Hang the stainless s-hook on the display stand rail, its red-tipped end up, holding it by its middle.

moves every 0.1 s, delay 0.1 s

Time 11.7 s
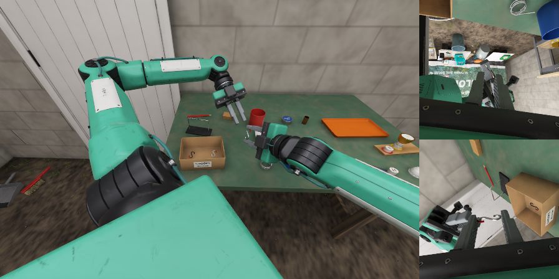C543 R532593356456537582487587453039e616568240 L528587364539557428592478533016e420550369

R500499498513498482500e499509500 L501506493486492508500
R499499498509499489500 L502505492491495506500
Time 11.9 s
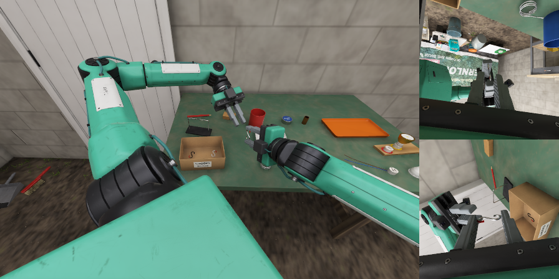C543 R533593356460534585504593465039e616571239 L528588364541550424590492543016e420549369

R500499498504499495500 L501503494496497503500
hold
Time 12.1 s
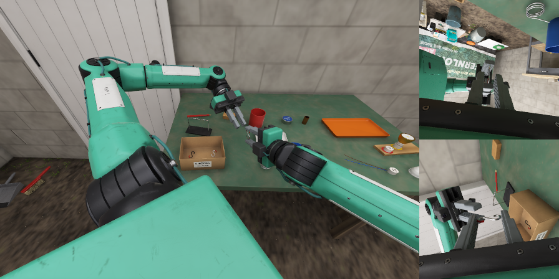C543 R532593356462531587513595471039e616572239 L529590362542546422588500547016e421550370

L499498498500500500500
R499499499
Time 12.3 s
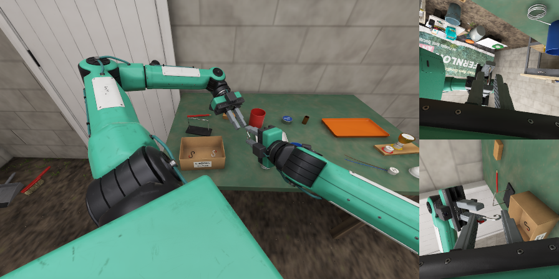C543 R533593355462531587514595472039e616572239 L529590362543545422588501548016e420549369

hold
L500499499
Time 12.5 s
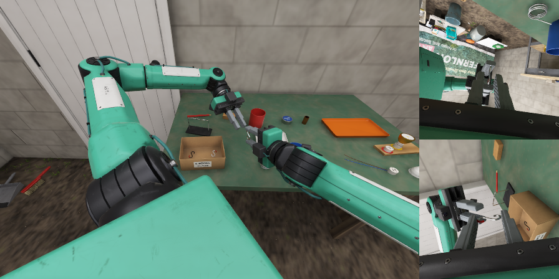C543 R533593356462531587514595472039e616572239 L529590362543545422588501548016e420549370

R500499498501500500500 L501499498
L502500496500501500500
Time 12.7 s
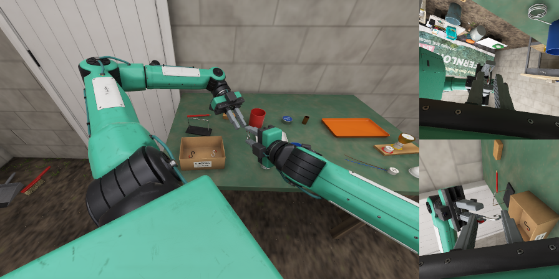C543 R533593356462531587514595472039e616572239 L529590362543545422588501548016e421549369

L504501493499501499500
L506503490498501499500
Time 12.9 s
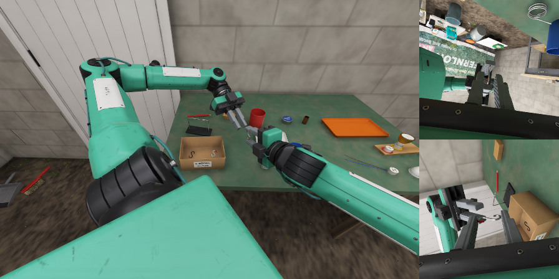C543 R533593356462530587514595473039e616573239 L530590361542545421588501548016e421551370

L507505487
L507506485
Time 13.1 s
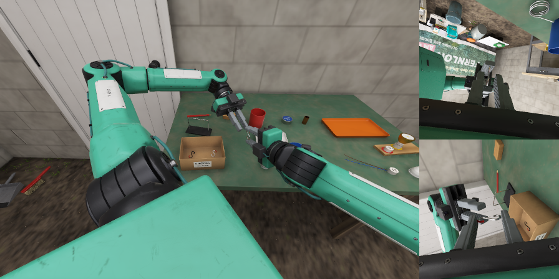C543 R533593356462530587514595473039e616573239 L531591360542544420588501547016e422553371

L506504487
L504503490
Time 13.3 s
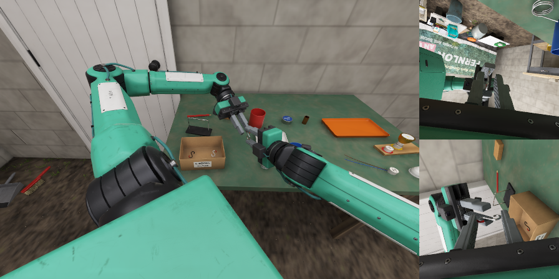C543 R533593355462531587514595473039e616573238 L533592357542543420588501547016e422555371

L501501494
L500500497
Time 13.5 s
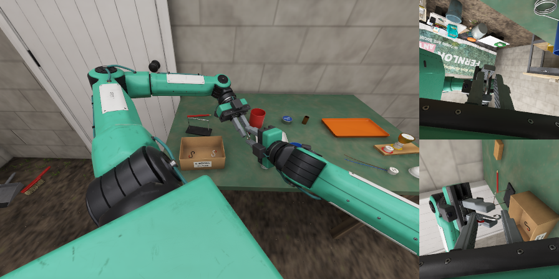C543 R533593356462530587514595473039e616573239 L534593355542543420588501547016e422556371

hold
hold
hold
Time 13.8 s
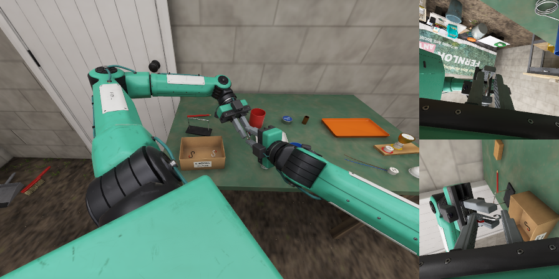C543 R533593356462530587514595473039e616573239 L534593354542543420588501547016e423556371

L499499499500500500483
hold
hold
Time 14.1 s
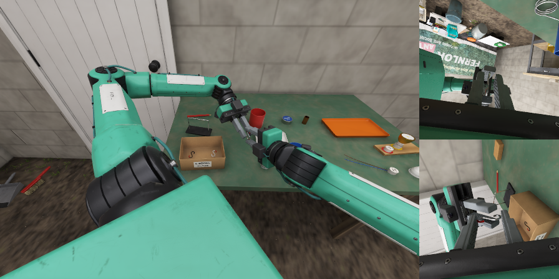C543 R533593356462530587514595473039e616573239 L534593354542543420588501547015e423556371

hold
hold
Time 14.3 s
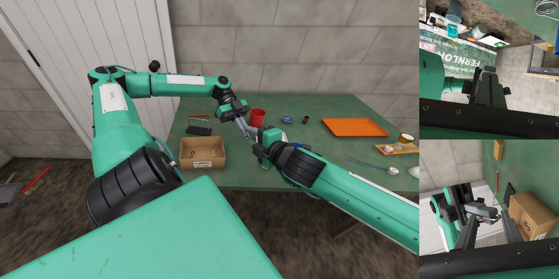C543 R533593356462531587514595473039e616573239 L534594354542543420588501547002e422556371

hold
R499499499500500499517
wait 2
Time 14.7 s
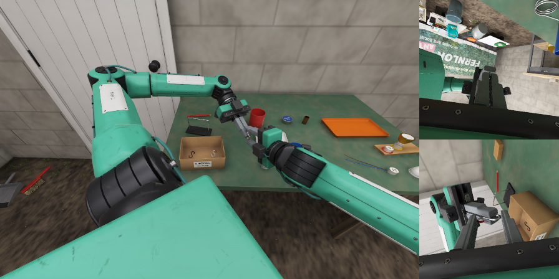C543 R533593356462531587514595473040e616573239 L534593355542543420588501547002e422556371

hold
R501497496 L497499502502501500500
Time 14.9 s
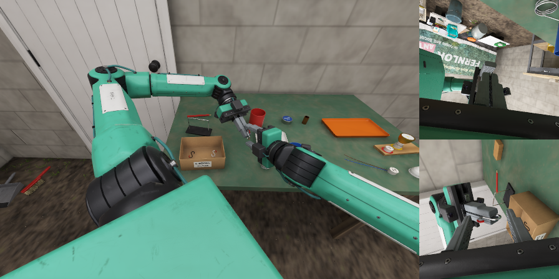C543 R532593356462531587515595473056e616572239 L534594355542543420588501547002e423556371

R503496491 L493500509504502500500
R506494484 L486501520507505500500
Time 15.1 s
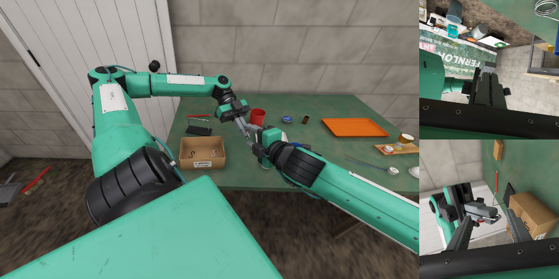C543 R533593355462531587515595473056e616572238 L533594355541544420589501546002e422556371

R509491476 L479503530510508501500
R511489471 L475504538512510501500
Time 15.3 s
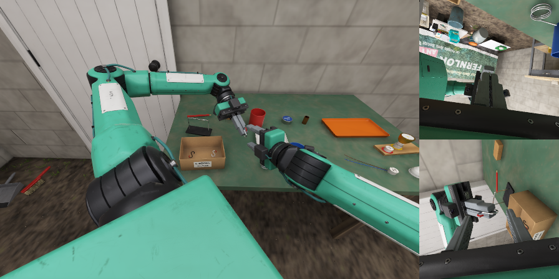C543 R534592352462531587515595473056e618572236 L531594359539548421590498544002e422555371

R512489470e516491476 L471505543513512501500
R510491475e513489480 L468506547514513501500
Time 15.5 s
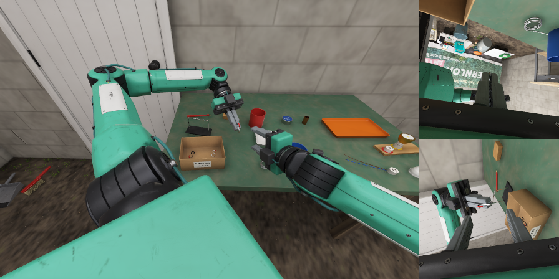C543 R536590346462531587515595473056e622571231 L526595368533555423593495537002e423556371

R507493482 L467506548513514502500
R504496489 L470505543511513503500
